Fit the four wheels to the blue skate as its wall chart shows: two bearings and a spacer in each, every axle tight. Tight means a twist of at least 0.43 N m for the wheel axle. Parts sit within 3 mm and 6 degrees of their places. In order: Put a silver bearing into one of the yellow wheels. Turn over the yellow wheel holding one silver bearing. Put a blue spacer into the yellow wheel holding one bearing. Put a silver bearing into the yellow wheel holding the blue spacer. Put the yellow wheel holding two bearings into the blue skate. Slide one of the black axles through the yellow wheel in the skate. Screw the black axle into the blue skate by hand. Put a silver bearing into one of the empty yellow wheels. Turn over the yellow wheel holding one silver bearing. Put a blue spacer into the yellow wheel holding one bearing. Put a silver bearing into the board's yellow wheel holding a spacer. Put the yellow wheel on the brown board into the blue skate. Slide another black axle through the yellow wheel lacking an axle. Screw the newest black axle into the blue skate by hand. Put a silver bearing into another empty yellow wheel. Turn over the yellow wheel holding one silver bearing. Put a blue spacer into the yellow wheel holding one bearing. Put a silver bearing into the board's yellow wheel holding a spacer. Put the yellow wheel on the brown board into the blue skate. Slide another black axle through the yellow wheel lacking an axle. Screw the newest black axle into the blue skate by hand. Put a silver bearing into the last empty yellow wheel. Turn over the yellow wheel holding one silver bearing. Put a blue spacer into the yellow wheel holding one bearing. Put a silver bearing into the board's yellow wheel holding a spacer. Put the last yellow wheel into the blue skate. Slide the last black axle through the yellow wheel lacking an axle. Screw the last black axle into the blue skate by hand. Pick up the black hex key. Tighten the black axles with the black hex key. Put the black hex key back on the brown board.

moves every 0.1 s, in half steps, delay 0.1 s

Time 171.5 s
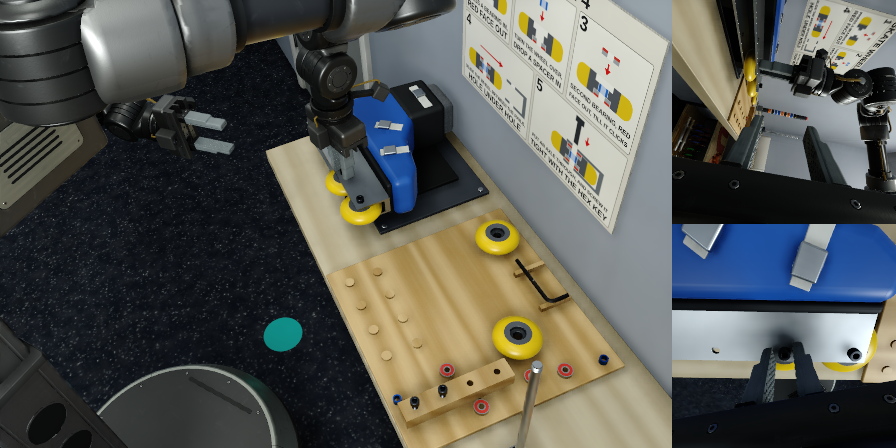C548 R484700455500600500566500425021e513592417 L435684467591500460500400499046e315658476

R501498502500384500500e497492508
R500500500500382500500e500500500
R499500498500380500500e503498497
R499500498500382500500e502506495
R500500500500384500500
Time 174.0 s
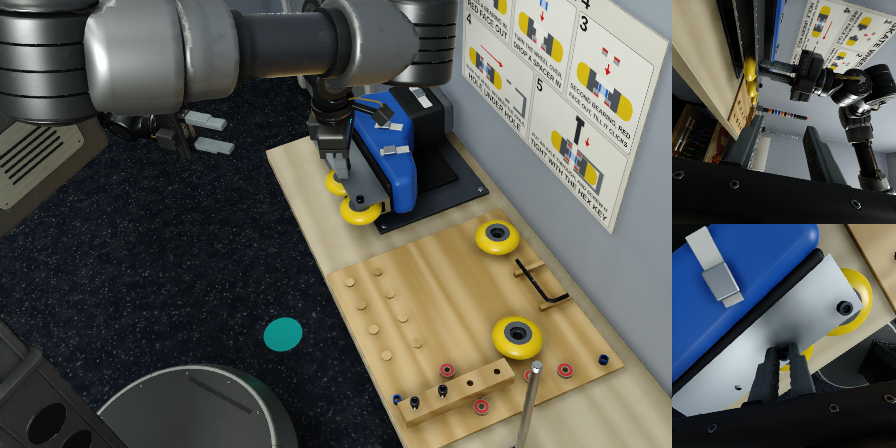C548 R485700455500600500476500403012e514606408 L435684467591500460500400499046e315658476

R498500501501618502500
R498500501501618502500e500502500
R498500501500618500500e501498502
R498500501500620500500
R498500501501618502500e500498500
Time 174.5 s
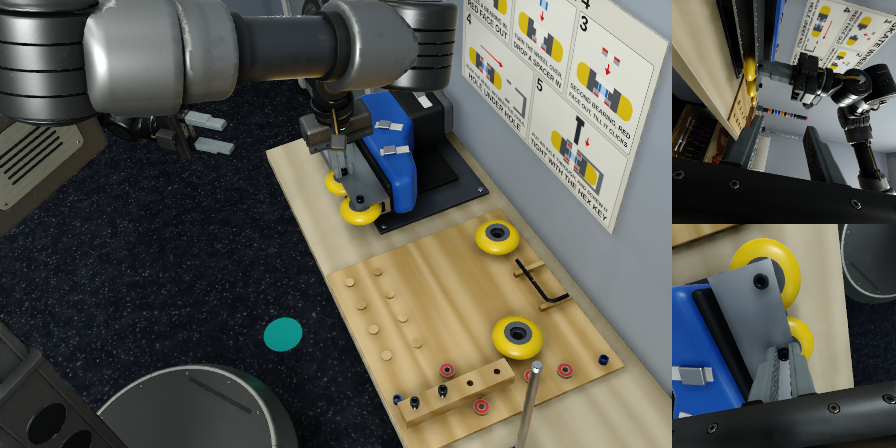C548 R484700454500600500402500479012e513607407 L435684467591500460500400499046e315659476

R498500501501618502500
R498500501500608500500
R498500501500568500500
R498500501501526502500
R498500501501504502492
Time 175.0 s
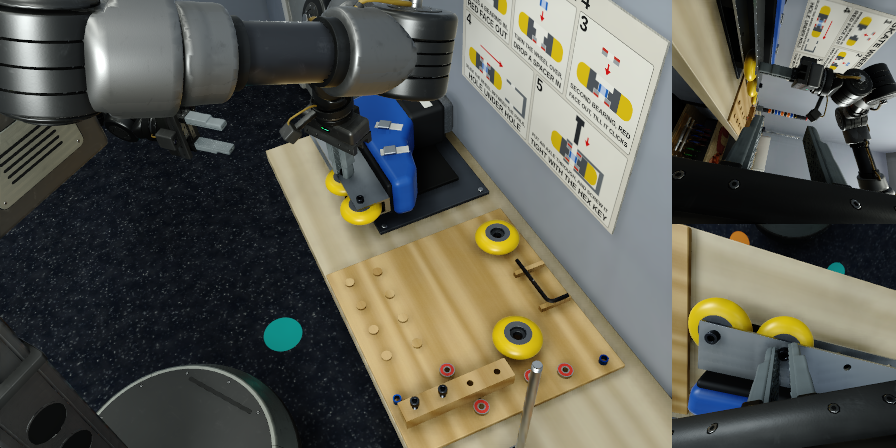C548 R484700454500600500426500568012e513609407 L435684467591500460500400499046e315658475

R498500501500500500500
hold
hold
hold
R500500500500500500514
R500500500500500500512
